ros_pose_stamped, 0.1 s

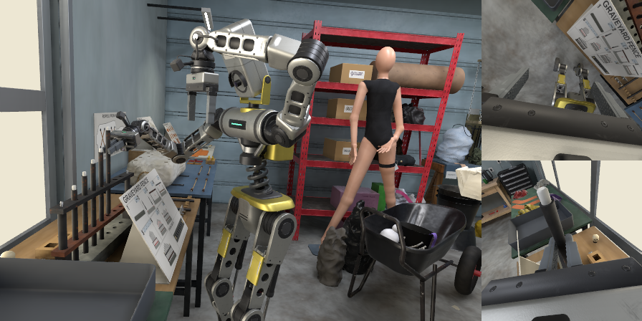R 537 -179 360, 71 62 -34, 66 -75 -1, 15. L 357 188 505, 0 0 -100, 0 -100 0, 110. Base. Camera 733 967 541, -55 -82 -17, -83 55 7
right_pose: {position: {x: 0.5368, y: -0.1789, z: 0.3598}, orientation: {x: -0.768, y: -0.286, z: -0.536, w: 0.203}}
right_gripper: {position: 0.0148}
left_pose: {position: {x: 0.3575, y: 0.1879, z: 0.5051}, orientation: {x: 1.000, y: 0.000, z: 0.000, w: 0.000}}
left_gripper: {position: 0.1100}
base: {forward: 0.0000, left: 0.0000, turn_left: 0.000}

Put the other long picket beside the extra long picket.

right_pose: {position: {x: 0.5360, y: -0.1784, z: 0.3228}, orientation: {x: -0.768, y: -0.286, z: -0.535, w: 0.204}}
right_gripper: {position: 0.0000}
